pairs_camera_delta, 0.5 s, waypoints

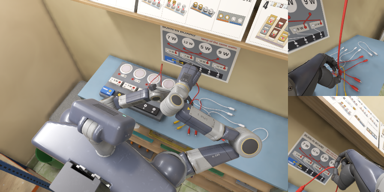R 197 -95 960, 37 -7 93, 31 -93 -19, 0, tips 18 37 106, 21 50 107, 6 45 63, -10 43 56, -22 42 51. L 237 78 1218, 41 76 50, -76 59 -27, 19, tips 15 -31 124, 24 -64 125, 6 -65 125, -10 -40 65, -21 -39 59. Base. Camera 1202, -9 -54 -83

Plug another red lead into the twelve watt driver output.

R: position x=+0 y=+0 z=+0 thumb thumb_x=+0 thumb_y=+8 thumb_z=-4 index index_x=+0 index_y=-7 index_z=-4 middle middle_x=+0 middle_y=+0 middle_z=+1 ring ring_x=+0 ring_y=+0 ring_z=+0 little little_x=+0 little_y=+0 little_z=+0 | L: position x=+4 y=+5 z=-2 rotation rx=+0.2 ry=+0.0 rz=-0.1 grip=-1 thumb thumb_x=+0 thumb_y=+0 thumb_z=+1 index index_x=+0 index_y=+2 index_z=+0 middle middle_x=+0 middle_y=+3 middle_z=+1 ring ring_x=+0 ring_y=+0 ring_z=+1 little little_x=+0 little_y=+0 little_z=+1 | base forward=+0 left=+0 turn_left=+0.0
